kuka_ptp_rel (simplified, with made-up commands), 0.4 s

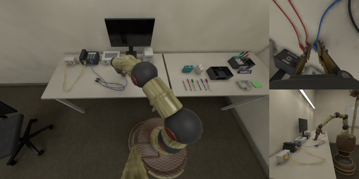R joints -31 13 59 56 -27 42 16, 669 285 29, 34 -14 -93, -49 82 -31, 23. Torso joints 82. Base. Camera 41 193 805, 48 -2 -88, -3 -100 0

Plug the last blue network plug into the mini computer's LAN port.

PTP_REL {A1 -0.07, A2 0.04, A3 -0.04, A4 -0.03, A5 -0.13, A6 0.22, A7 0.13}
GRIP(0.0)
